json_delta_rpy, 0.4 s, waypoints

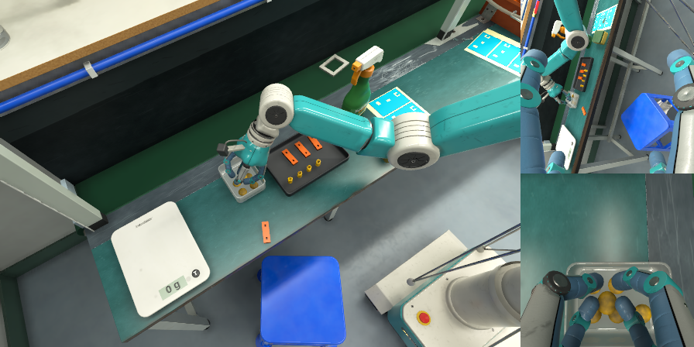R 531 -612 55, 52 0 -85, -60 -71 -37, 20, tips 0 -14 122, 15 0 121, 0 20 123, -20 0 123. L 402 61 295, -38 -80 -47, -82 53 -24, 126, tips 0 73 123, 73 0 123, 0 -73 123, -73 0 123. Camera 631 -283 683, -21 -43 -88, -85 53 -6

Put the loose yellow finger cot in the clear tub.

{"right": {"position": {"x": 1.2, "y": 0.4, "z": -17.7}, "grip": 0.18, "thumb": {"thumb_x": 0.0, "thumb_y": -5.5, "thumb_z": 0.5}, "index": {"index_x": 5.5, "index_y": 0.0, "index_z": 0.5}, "middle": {"middle_x": 0.0, "middle_y": 0.5, "middle_z": -0.5}, "ring": {"ring_x": -0.5, "ring_y": 0.0, "ring_z": -0.5}}, "left": {"position": {"x": 0.1, "y": -0.1, "z": -0.1}}}
